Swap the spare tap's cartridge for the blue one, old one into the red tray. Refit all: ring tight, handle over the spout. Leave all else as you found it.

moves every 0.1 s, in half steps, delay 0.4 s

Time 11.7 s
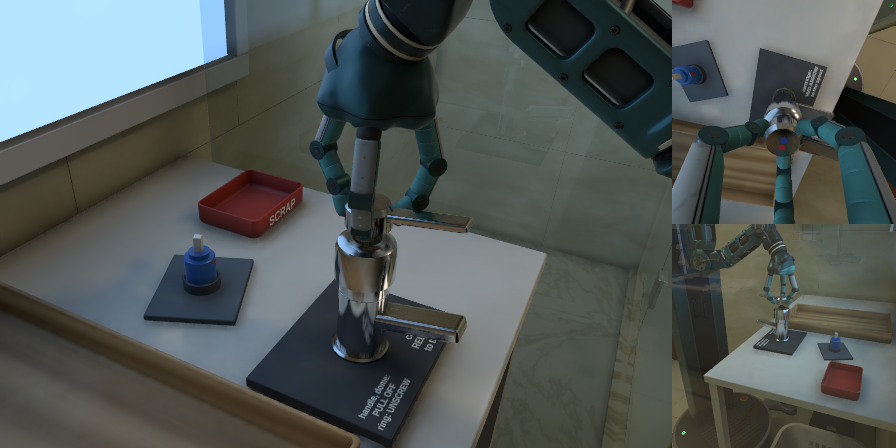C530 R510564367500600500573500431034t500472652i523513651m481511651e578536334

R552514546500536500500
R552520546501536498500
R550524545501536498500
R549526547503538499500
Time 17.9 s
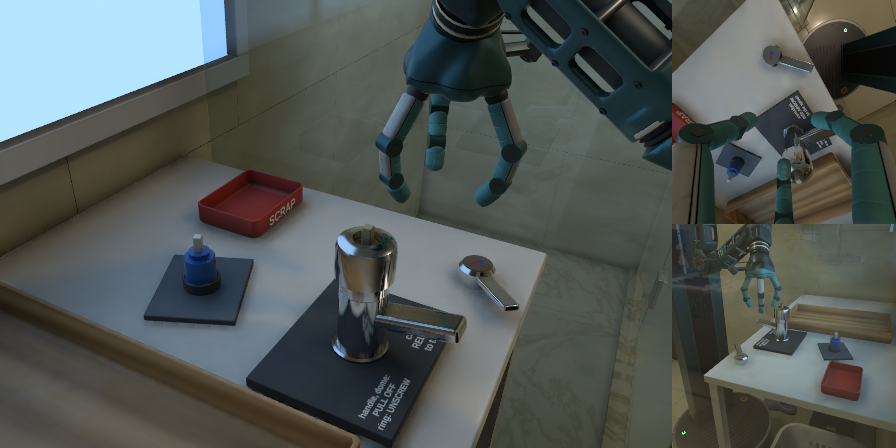C530 R526564382500600501497501400073t500456652i539522653m461522653e576536333

R476510479
R491506492
hold
R500500500500498500500
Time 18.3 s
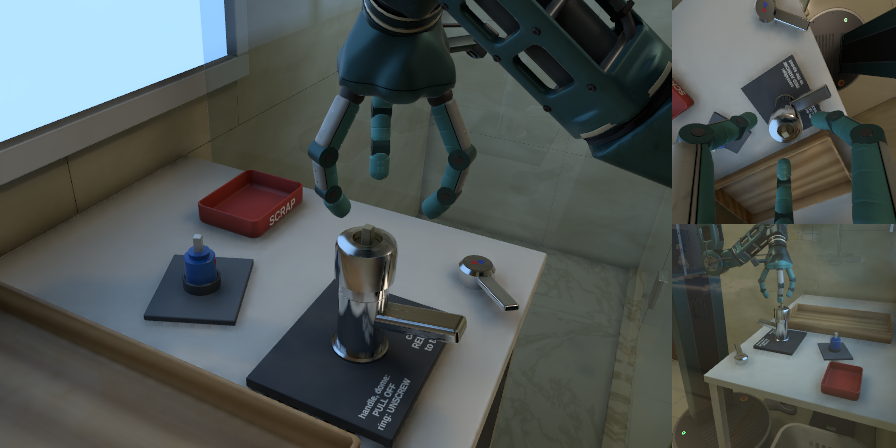C530 R511561369500600501503501400072t500456652i539522653m461522653e568536337

hold
hold
R500516500
R500536500
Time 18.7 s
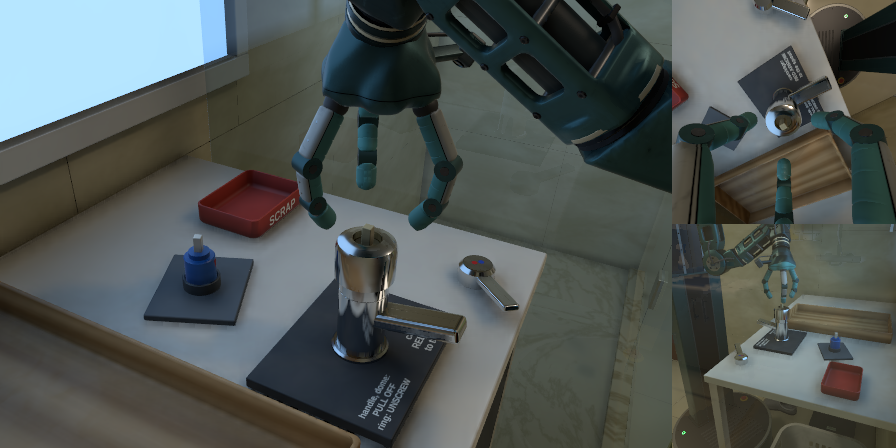C530 R509562367500600500503500400072t500456652i539522653m461522653e566536337

R499554502
R499562502
R500554500
R500538500
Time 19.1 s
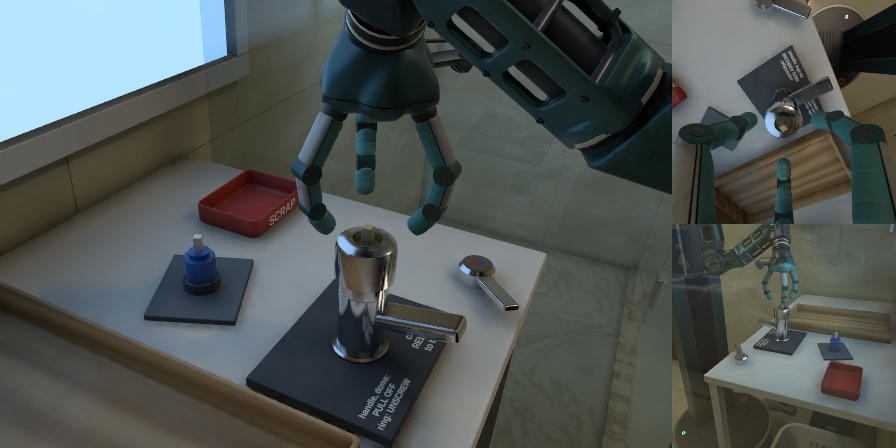C530 R509564367500600500504500400072t500456652i539522653m461522653e567536337

R498518499
R500506500
hold
hold
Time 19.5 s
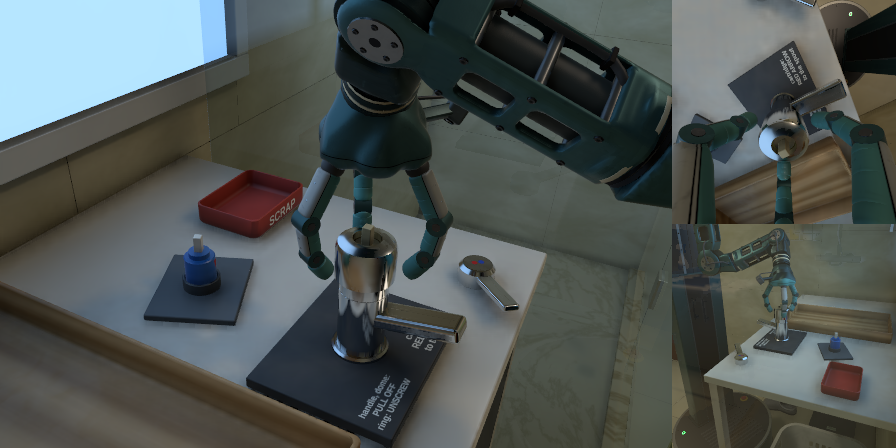C530 R509576368500600500504500400072t500456652i539522653m461522653e571536336

Rt500505501i495497500m505497500
hold
Rt500505500
Rt500506500i495497500m505497500
Rt500506500i495497500m505497500
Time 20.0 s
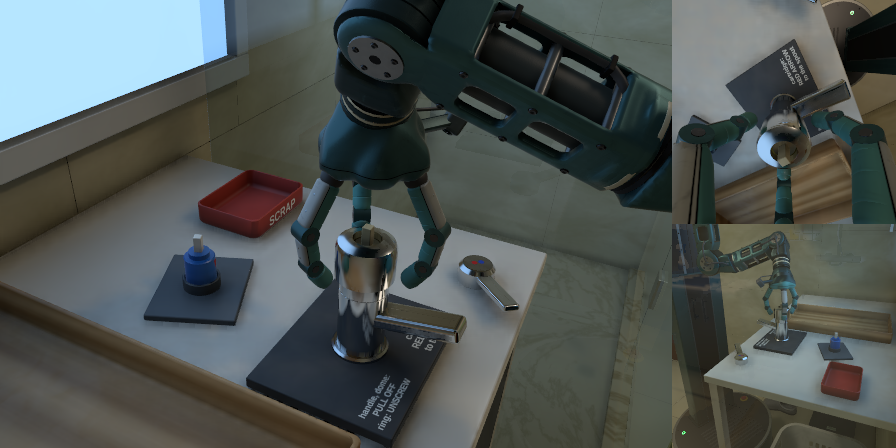C530 R509577368500600500504500400072t500456652i539522653m461522653e572536336

Rt500505500i495497500m505497500
Rt500501500i499500500m505497500
Rt500509497i489494496m510494496
Rt500528488i467481483m532482483
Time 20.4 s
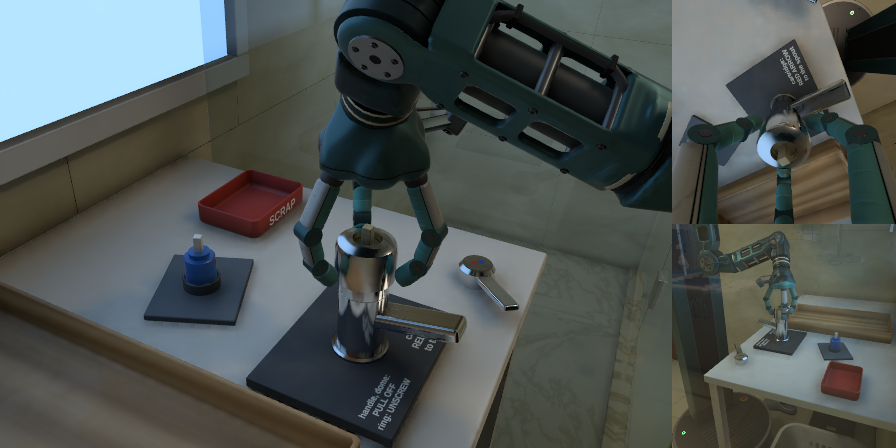C530 R509577368500600500504500400059t500463653i533519653m467519653e572536336

Rt500542476i452472464m547473464
R500494500t500546472i449470457m550471457
R500488500
R498478499t500544473
R498470499
R500456500
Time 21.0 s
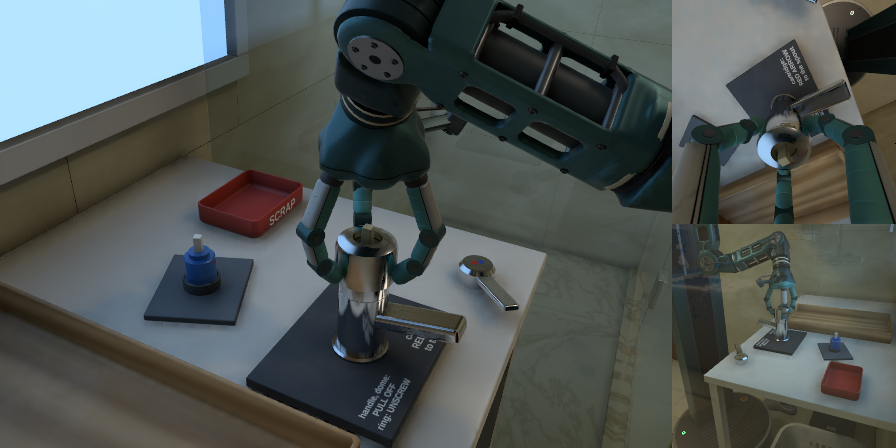C530 R509577368500600500504500400051t500467652i530517652m471517652e572536336

R500440500500498500500
R496440509498496499500
R493454527498496499500
R487474551
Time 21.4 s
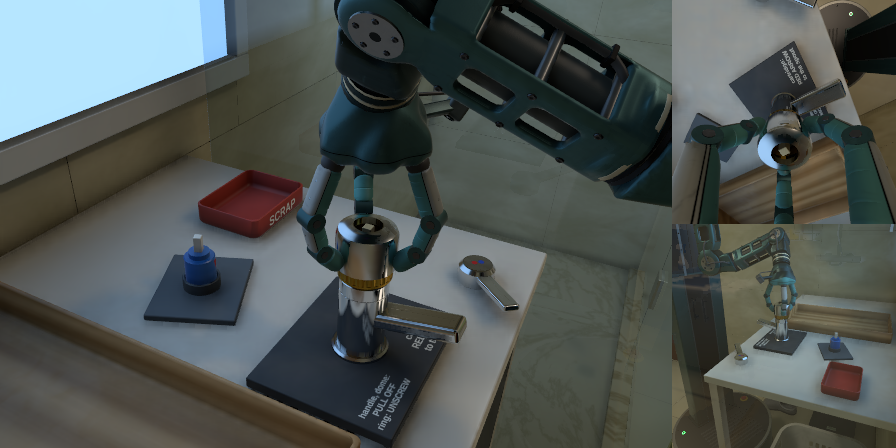C530 R509573368500600500504500400050t500468651i529517652m471517652e571536336

R479496574500498500500
R476518587500496500500
R474534591502496501500
R476546587502496501500
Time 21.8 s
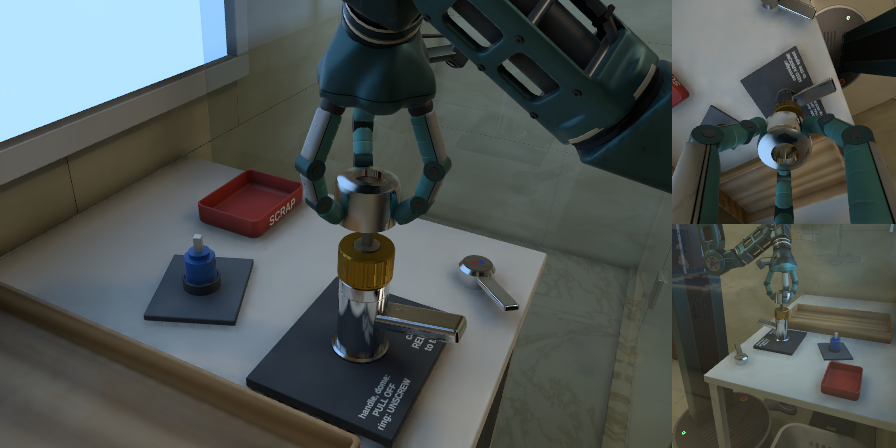C530 R509562370500600500506500400050t500468651i529517652m471517652e565536338

R478556582502496501500
R481570570502496501500
R485584556502496501500
R488594538502494501500
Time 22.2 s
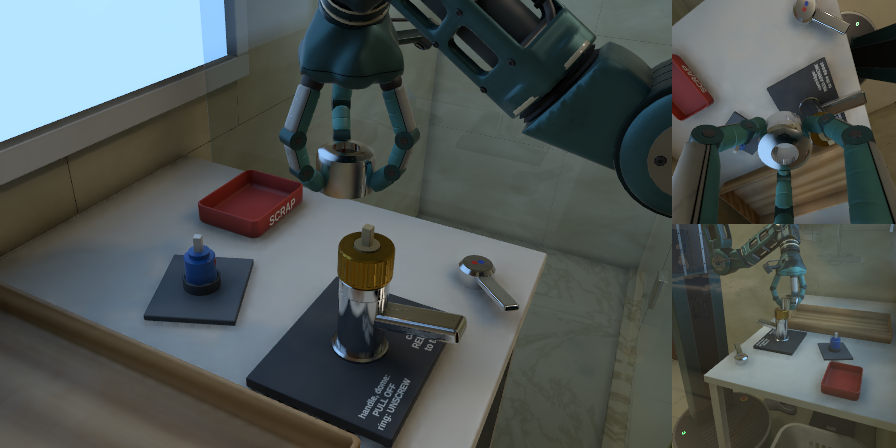C530 R504564387500600499508499400050t500468651i529517652m471517652e558535343

R493598521
R497590507502496501500
R500574500
R501556498501498503500
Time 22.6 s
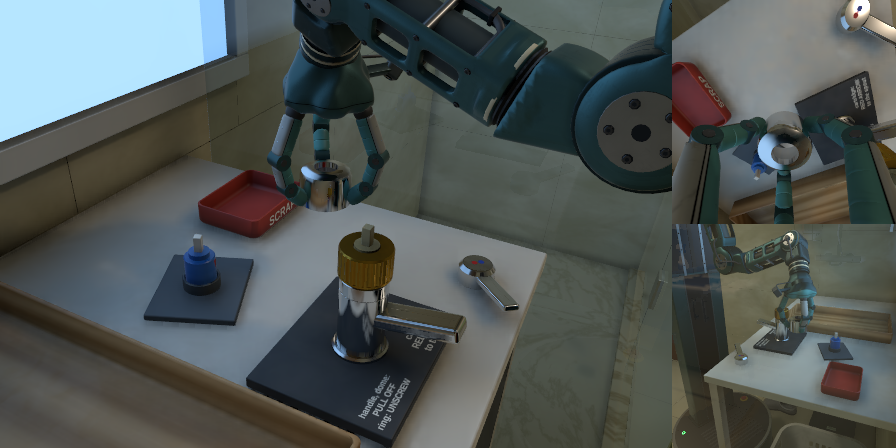C530 R499579403500600499511499401050t500468651i529517652m471517652e554533348

R501538498
R500522500
hold
hold
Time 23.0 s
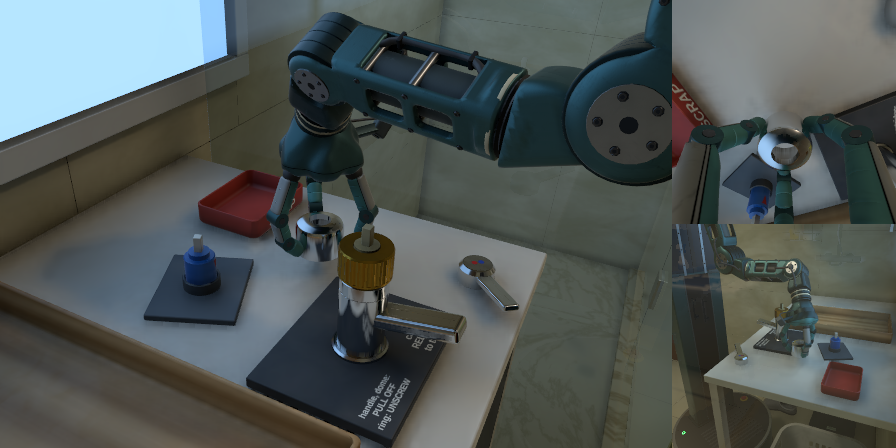C530 R499597406501600499514499401050t500468651i529517652m471517652e553533350

hold
Rt500524490i469483484m531483484
Rt500501500i499500500m501500500
Rt500499500i501500500m499500500
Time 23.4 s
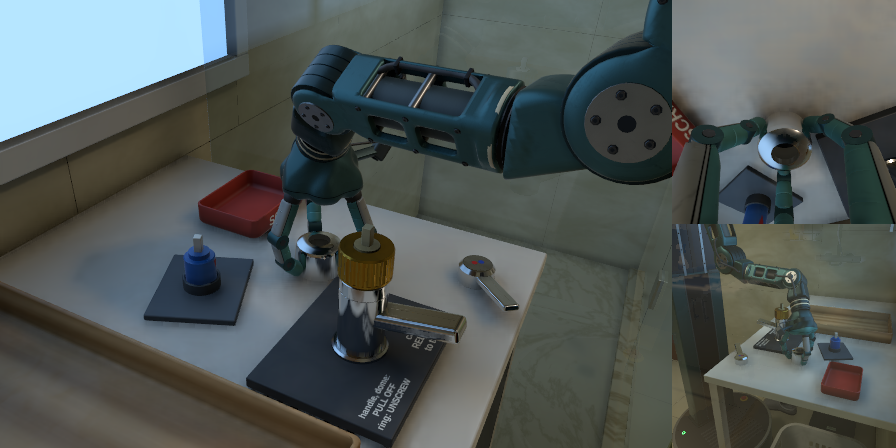C530 R498603406500600500515500401050t500468651i529517652m471517652e553533350

Rt500499500
Rt500499500i501500500m499500500
Rt500498500i501501500m499501500
Rt500492500i506503500m493504500
Rt500491500i506504500m493504500
Rt500495500i504503500m495503500
hold
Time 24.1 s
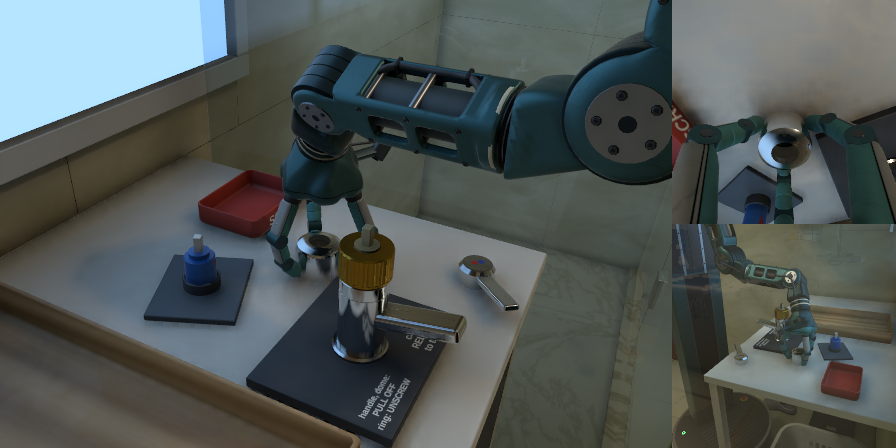C530 R498603406500600500515500401056t500464652i532518652m469518652e553533350

hold
hold
hold
hold
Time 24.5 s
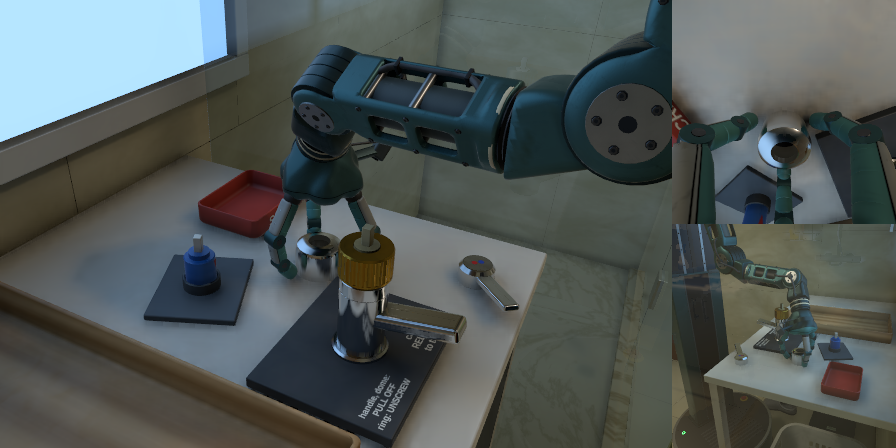C530 R498603406500600500515500401070t500457652i537522652m462522652e553533350

R500490500
R500472500500502500500
R500450500500504500500
R501426498500508500500
R501410492500510500500
R504404480501510498500
R510408465499510497500
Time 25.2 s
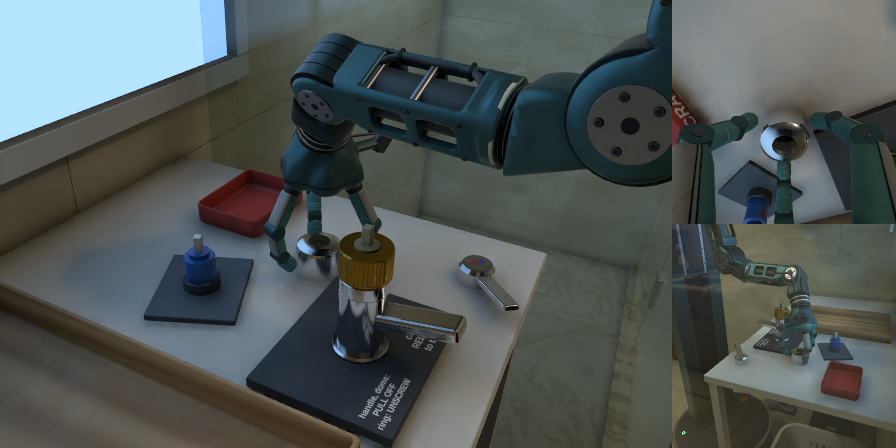C530 R499599406500600500514500401070t500457652i537522652m462522652e554533350

R515414450498510499500
R518426432498510499500
R521440420498510499500
R524454413498508499500
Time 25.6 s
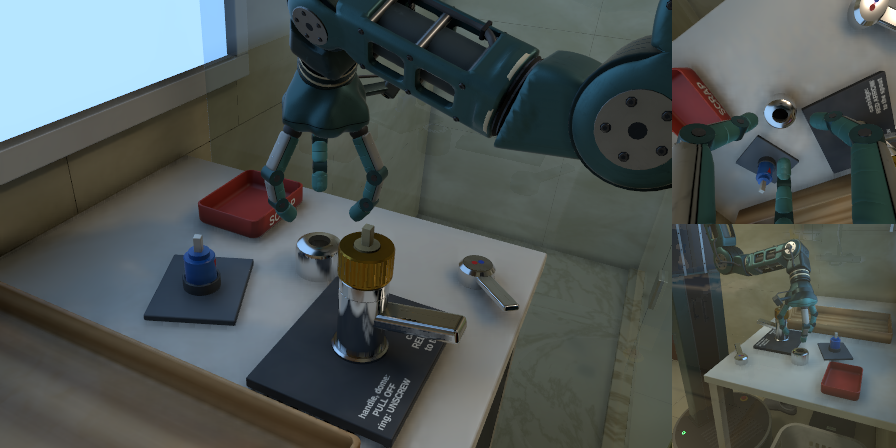C530 R499580403500600501507501400070t500457652i537522652m462522652e554533348

R527464407
R524476413499504497500
R522492424
R515504444498504499500
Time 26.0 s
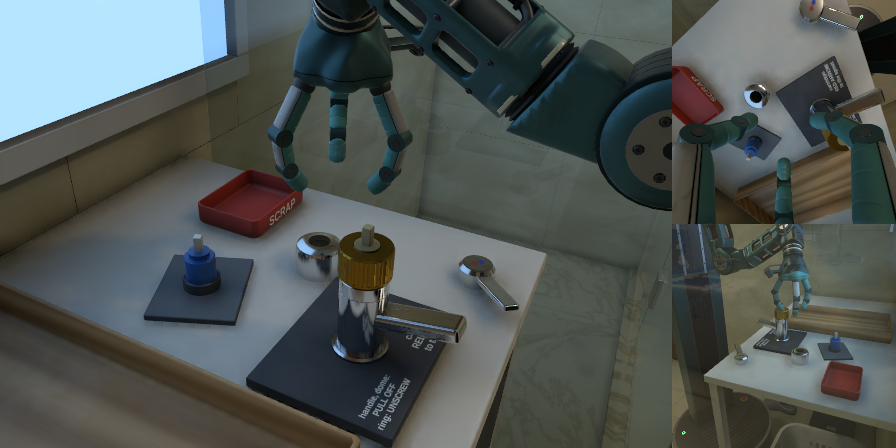C530 R503565388499600500499500400070t500457652i537522652m462522652e557534344

R510510467498510499500
R504508486498510499500
R500506496
hold
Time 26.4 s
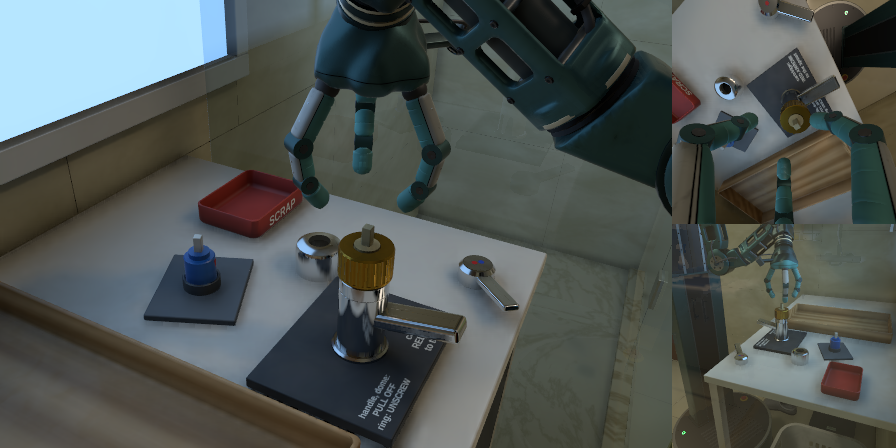C530 R509560371500600500497500400070t500457652i537522652m462522652e562536338

hold
hold
hold
R500512500500508500500
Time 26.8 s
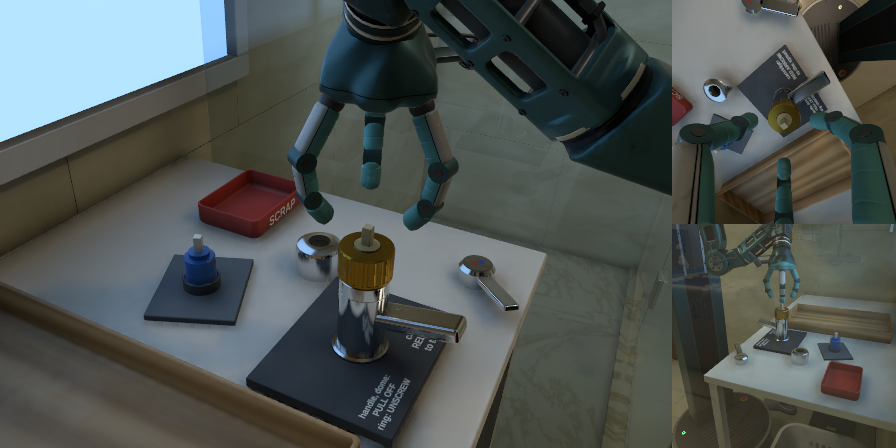C530 R509562368500600500492500400070t500457652i537522652m462522652e564536337

R500524500500518500500
R502536501500524500500
R502542501500528500500
R500544500500530500500
R500540500502526501500
R500532500502516501500
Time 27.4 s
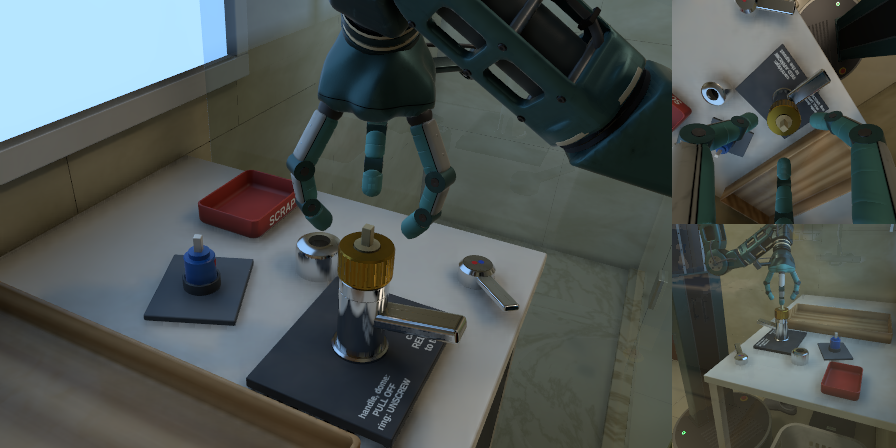C530 R509564368500600500485499401070t500457652i537522652m462522652e564536337

R500524500500508500500
R500512500
R500504500
hold
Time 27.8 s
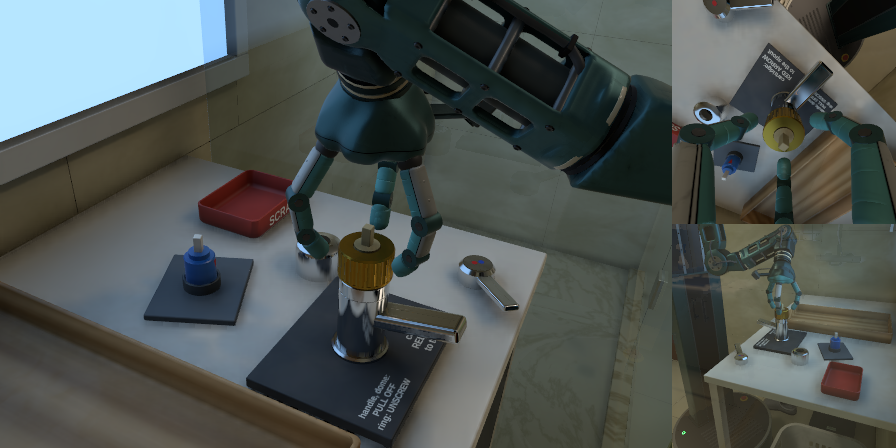C530 R509573368500600500466500406070t500457652i537522652m462522652e565536337

hold
Rt500504500i496498500m504498500
hold
Rt500504500i496498500m504498500
Rt500504500i496498500m504498500
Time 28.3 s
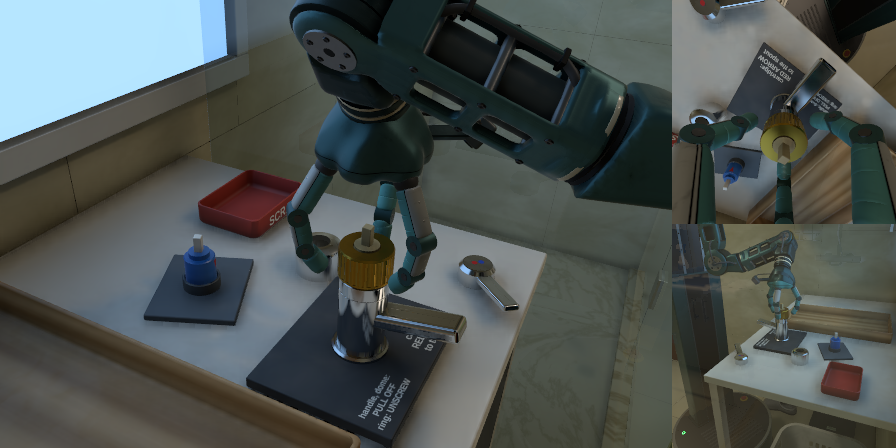C530 R509577368500600500462500407070t500457652i537522652m462522652e565536337

Rt500504500i496498500m504498500
Rt500504500i496498500m504498500
Rt500504500i496498500m504498500
Rt500504500i496498500m504498500
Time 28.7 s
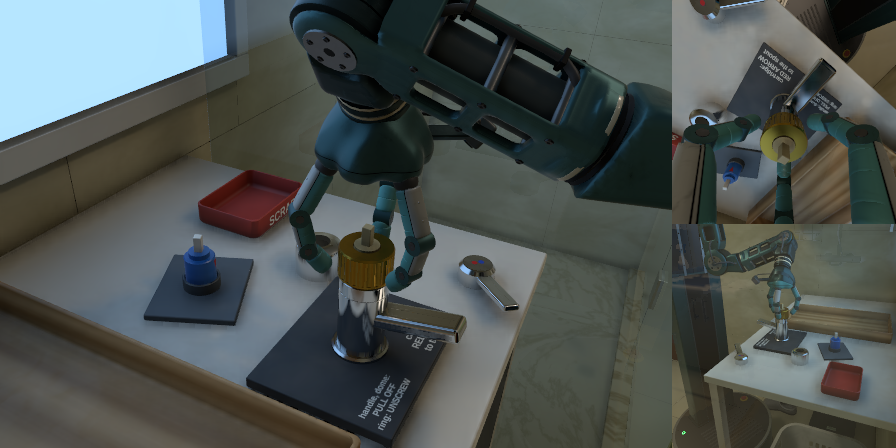C530 R509577368500600500462500407062t500461652i534520652m466520652e565536337

Rt500504500i496498500m504498500
Rt500499500i500500501m504498500
Rt500507498i489494497m510494497
Rt500526489i468481482m531482482
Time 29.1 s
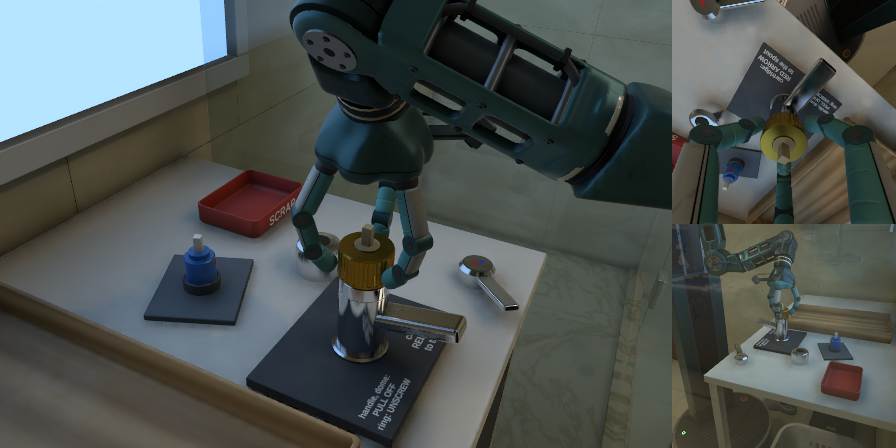C530 R509577368500600500462500407051t500466652i529517652m470517652e565536337

Rt500540477i453473462m546474463
Rt500543473i451471455m549472456
R500498500500492500500m548472457
R500498500500480500500m547473458
R502498501500462500500
R502498501500446500500
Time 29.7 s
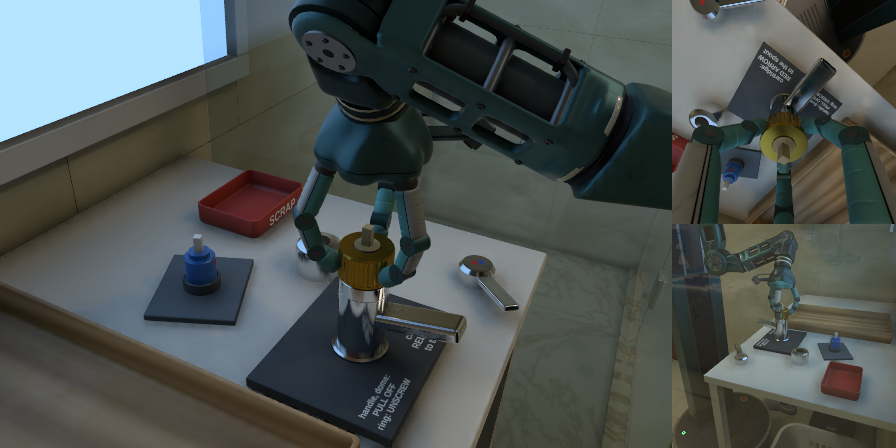C530 R509577368500600500462500407044t500469651i527515652m474515651e565536337

R502498501500432500500
R502498501500424500500
R502498501500420500500
R502498501500418500500
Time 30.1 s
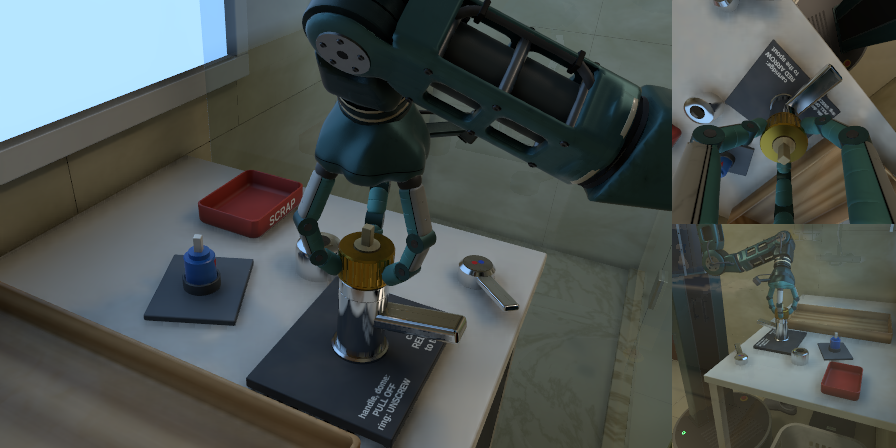C530 R509577368500600500481500402044t500469651i527515652m474515651e567536337

R502498501501418503500
R502498501499420502500
R500498500500438500500
R499498502502468501500
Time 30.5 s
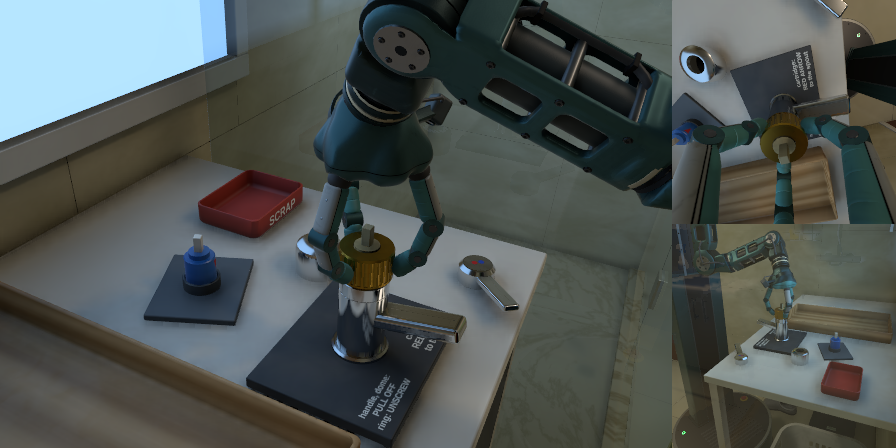C530 R509577368501600500535499407044t500469651i527515652m474515651e576536335

hold
hold
Rt500533483i459476471m539477472
R499496502500502500500t500512496i484490494m515491494
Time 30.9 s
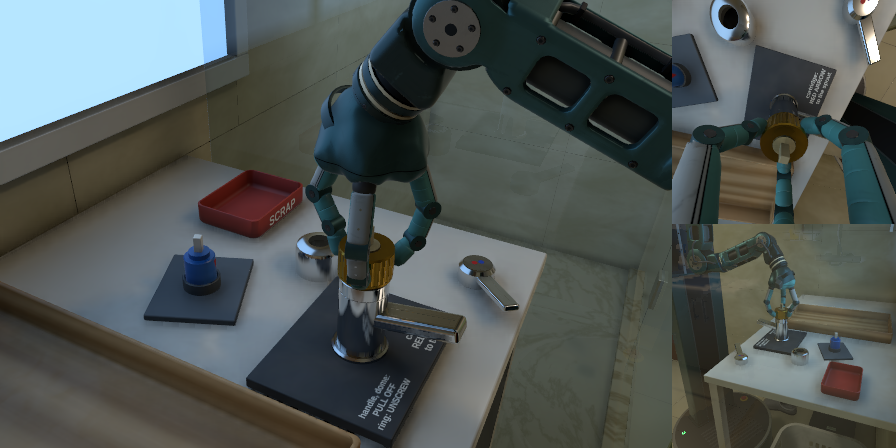C530 R509577368501600500574500433044t500469651i527515652m474515651e581536332

R499496502500504500500t500499500i500500501m500500501
R499496502500504500500t500499500i501500500m499500500
Rt500499500i501501500m499500500
R500500500500498500500t500498500i501501499m499500499
hold
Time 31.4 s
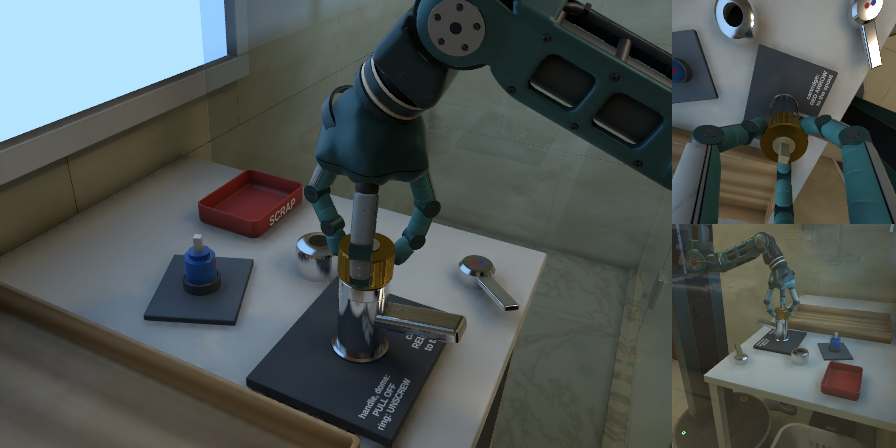C530 R509577368500600500577500436045t500469651i527516652m474515651e582536332

hold
Rt500501499
hold
R503500499t500501500
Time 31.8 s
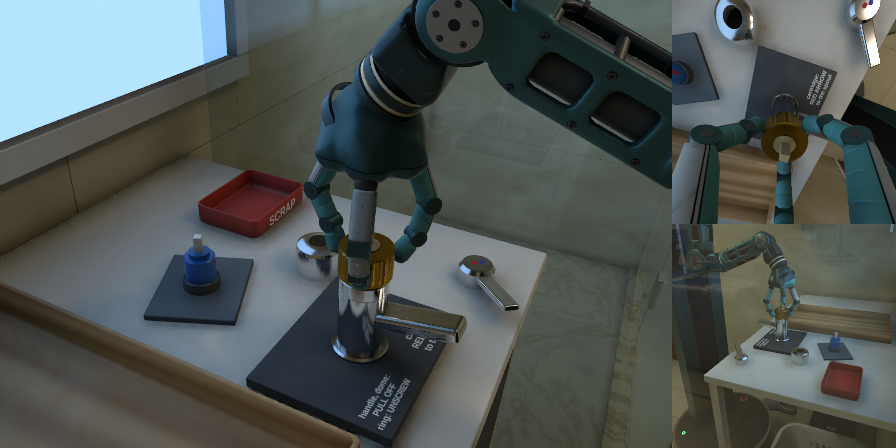C530 R509576368500600501576500435051t500467651i530517653m471517652e582536332

R513498490
R518498479
R489498469
R459500469t500507498
R455500513t500508498
R467498562
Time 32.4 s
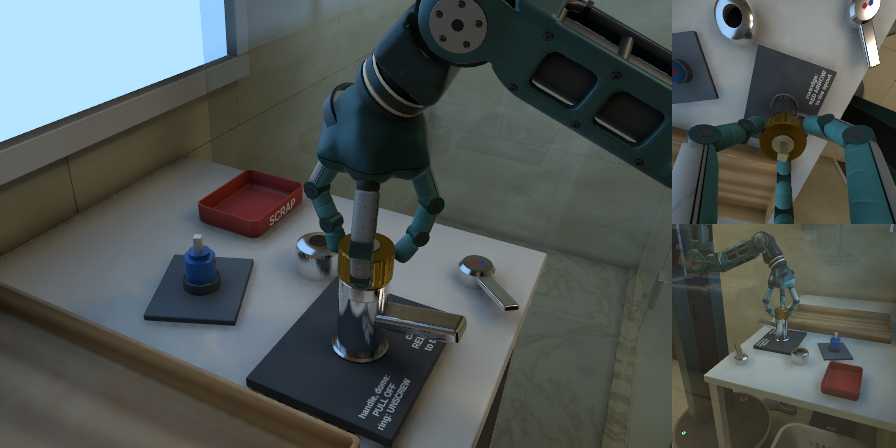C530 R510576367500600501576500436052t500464652i530517652m471517652e583536331

R509500569t500501500i488493498
R554500543499498502500t500499500i486492497
R572502489i494497499
R562502446i499500500m514492498
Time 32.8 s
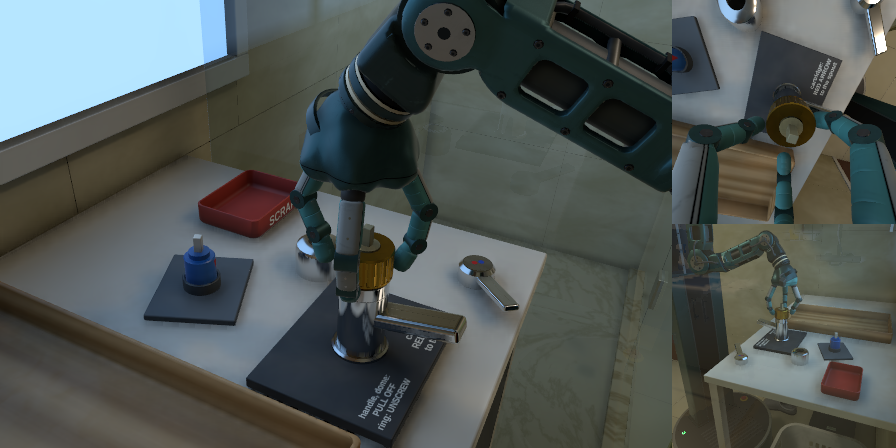C530 R506576364501600500576499435059t500467651i541523654m471517652e579536334

R506500435i502501501m515491497
R452502445m505497499
R428504486t500518497m501500500
R439502537t500517497m498501501
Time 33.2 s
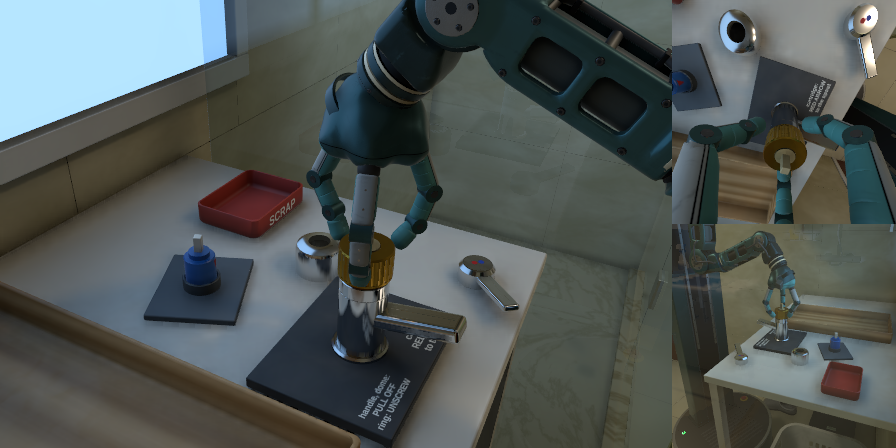C530 R512576371500600499576499435058t500467651i528516651m460523653e583536330

R484496567t500501500i488493497m503498500
R533496566t500495502i487493498m495503501
R565500521t500493502i490494498
R575502471i499500500
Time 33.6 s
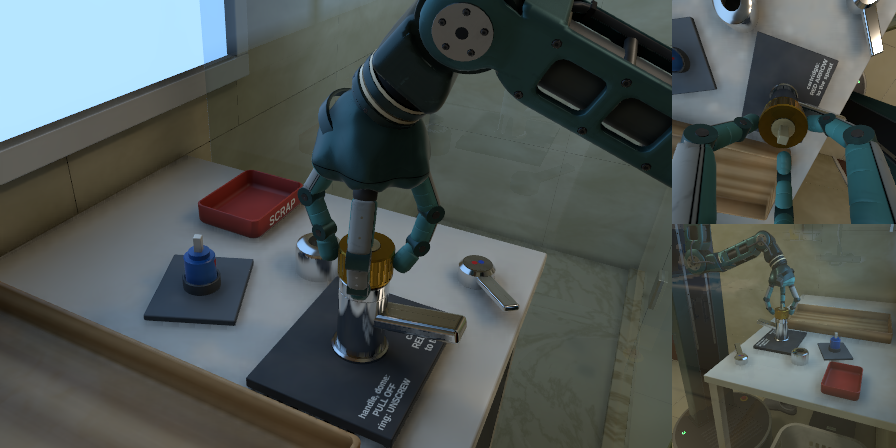C530 R507576363501600500576499435056t500464651i536521653m473516651e581536333

R533500438i502501500m513493498
R477498431
R435502464t500509499i502501501m502499500
R426504510t500515498
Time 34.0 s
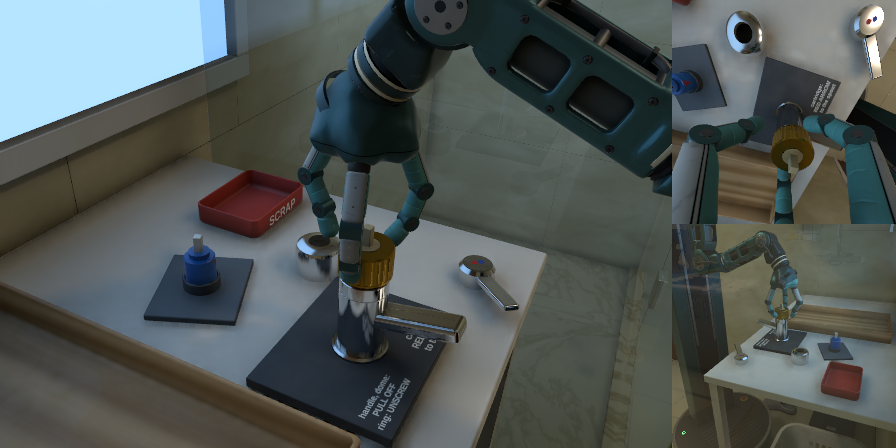C530 R510576372500600499576500435064t500464652i530517652m457525654e580536331

R461500555t500508499
R504496576t500501500i489494498
R552498546i485492497
R575500497i494497499
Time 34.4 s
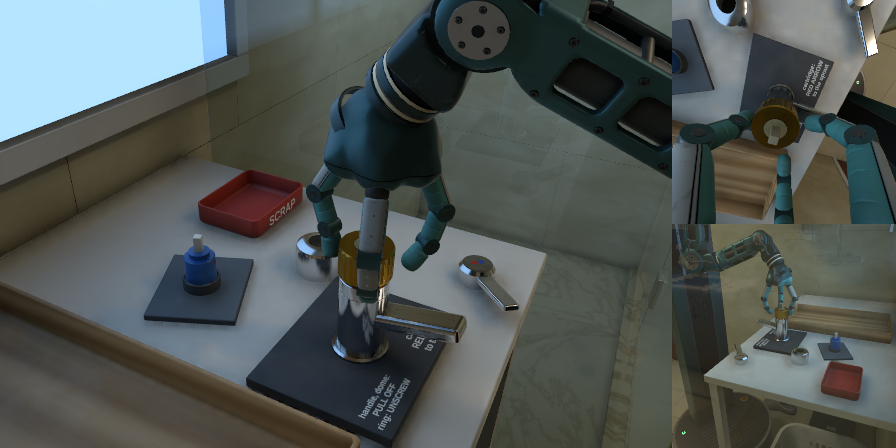C530 R509576363500600500576500436060t500458653i532518652m468518652e583536333

R558502451t500499500i499500500m511494498
R509498428t500499500m513492498
R456500446i502501500m505497499
R426504479t500514498m501500500
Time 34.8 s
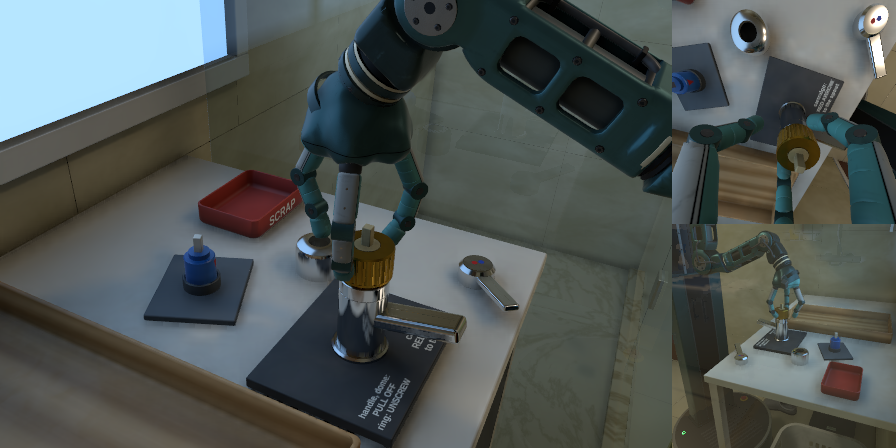C530 R508576373499600499576500436065t500464652i532519652m458524654e578536332

R441500531t500514498
R476496570t500504500
R526498566t500500501i487492499
R567500531t500497501i488493499
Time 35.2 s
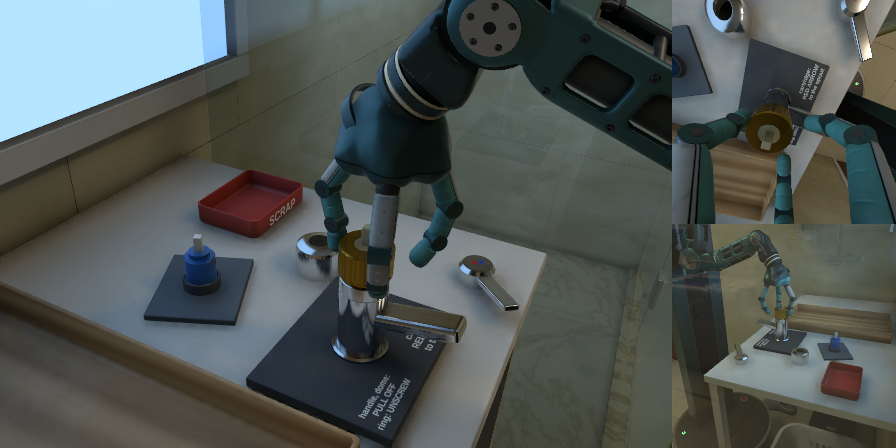C530 R511576364499600501576501436063t500453654i531518652m469518652e585535332

R572502474t500498500i496498500
R545500436i500500501m514492499
R484500435i502501500m511494499
R437502454m503498500
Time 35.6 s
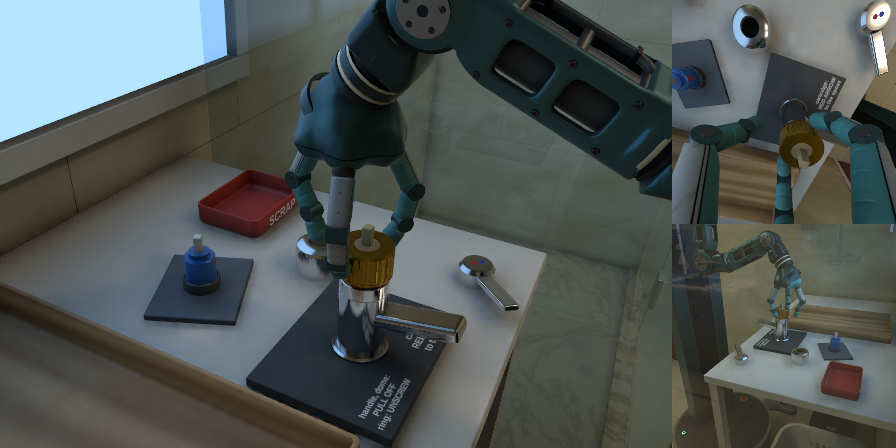C530 R506575372499600500577500436062t500465653i535520652m464521653e577536333

R431502503t500516498m499500500
R451500553
R500496572t500502500i492495499
R547498557t500498500i486492498
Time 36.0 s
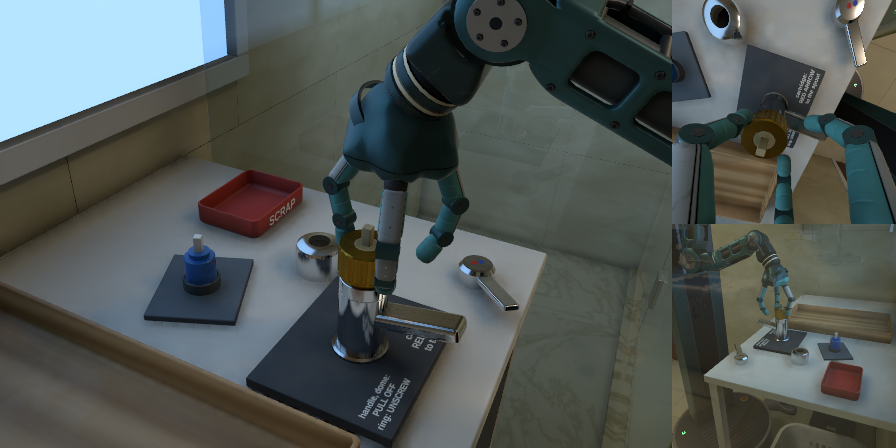C530 R513575365499600501576501435065t500450654i531518653m468518652e586535331

R570500504
R566502457i498499500m510494499
R516500433m514492498
R463500439i502501501m506497499
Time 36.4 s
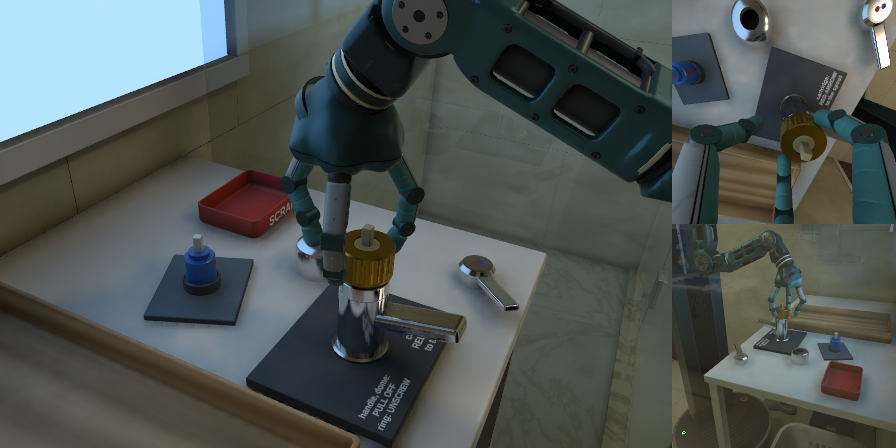C530 R505575371501600500577500436060t500465652i538522653m468518652e576536334

R440502477t500513499m501499500
R444502524t500515498
R464498533t500506499
R482496516t500500499i491495498
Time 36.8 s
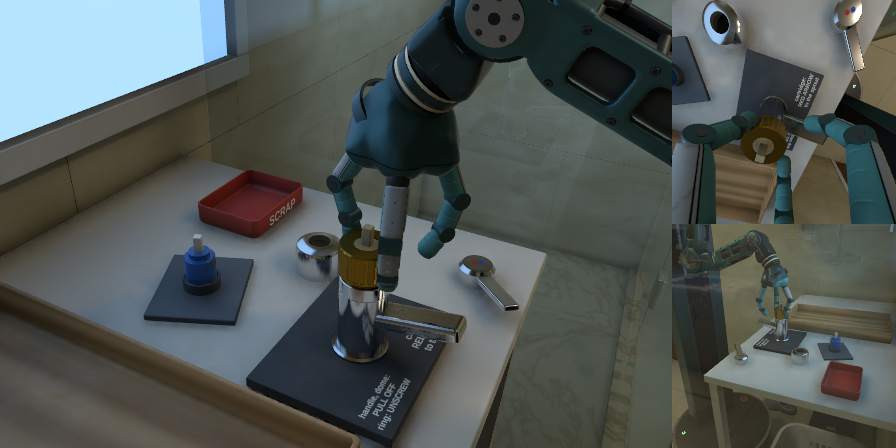C530 R515575366499600501576501435065t500451654i531518652m467519653e587535330

Rt500498500i487492497
Ri485491497
Rt500499501i484491497
Ri483490497
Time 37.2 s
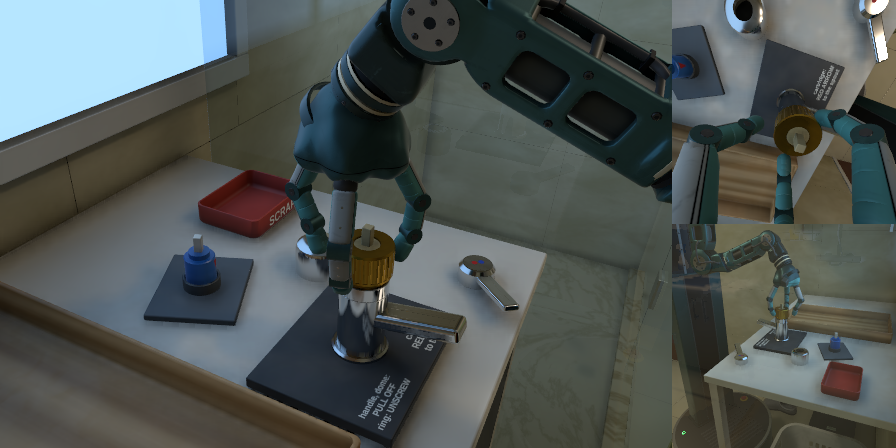C530 R505576366501600500576499436064t500465652i543525654m468518652e578536334

R492498503i481489496
R504498530i479488495
R521498553i479488495
R548498525i484491495
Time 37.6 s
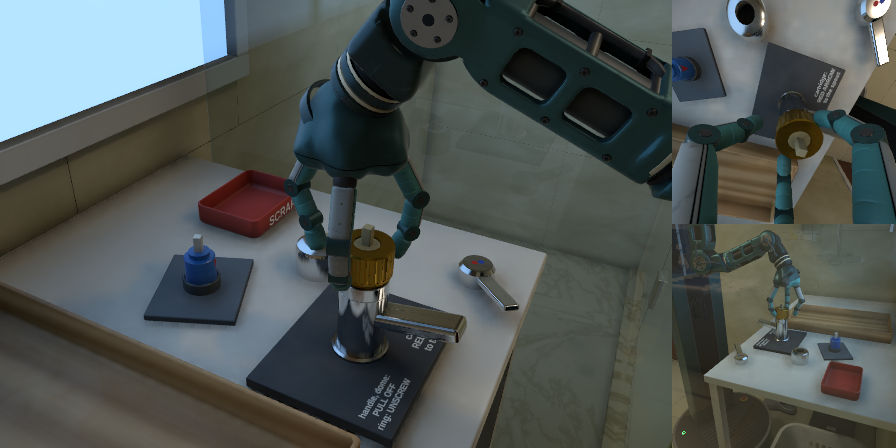C530 R505576367501600500577499436064t500463652i541524653m468518653e577536334

R569500482i497498500
R543500445i508505503m514492498
R495498430500500500500i511507504m512493498
R445502455m503498499
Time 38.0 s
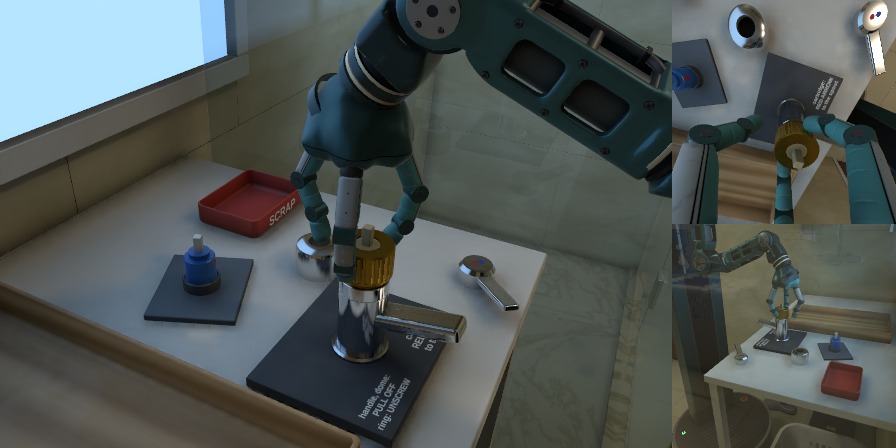C530 R507575373499600499577500436058t500463653i526515650m461523654e577536333

R424504494t500515498i505503501m499501500
R450500542t500512497
R490496574t500502499
R538498558t500499500i486492498
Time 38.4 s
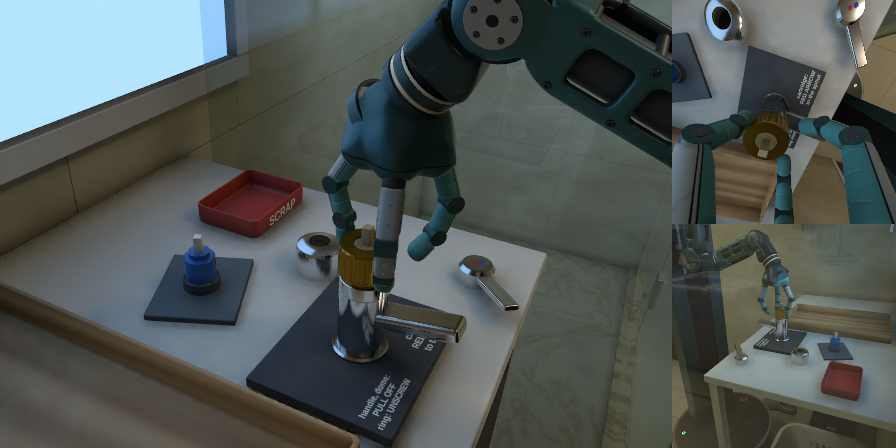C530 R513575365499600501576501435061t500450654i527516651m469518652e586535330

R572500515t500497501i491495498
R567502461i498499500
R528498429m514492498
R470498439
